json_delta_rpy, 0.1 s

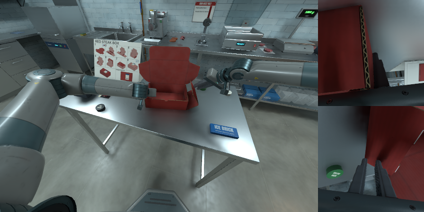R 723 -198 94, 56 41 -72, 1 87 50, 18. L 723 121 22, 77 -1 -64, 2 100 0, 9. Base. Head 4 45. Camera 136 5 487, 71 5 -71, 8 -100 0

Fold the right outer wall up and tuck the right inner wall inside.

{"right": {"position": {"x": -0.6, "y": 12.6, "z": 0.7}, "rotation": {"roll": 1.0, "pitch": -2.2, "yaw": -1.4}, "grip": 0.33}, "left": {"grip": 0.06}}
